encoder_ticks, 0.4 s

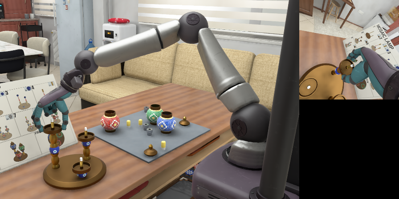R joints 14 48 58 83 -37 34 -5, 596 288 170, 1 1 -100, 63 78 1, 53, tips 15 12 124, 24 80 126, 6 81 125, -10 42 56, -22 42 51. Torso joints 595. Base. Camera -220 772 566, 61 -73 -31, -76 -65 2
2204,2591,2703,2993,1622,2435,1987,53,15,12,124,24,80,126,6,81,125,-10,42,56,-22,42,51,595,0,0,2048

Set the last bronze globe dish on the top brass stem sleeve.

2204,2591,2702,2994,1622,2434,1987,58,15,9,125,24,84,126,6,84,126,-10,42,56,-21,41,52,595,0,0,2048
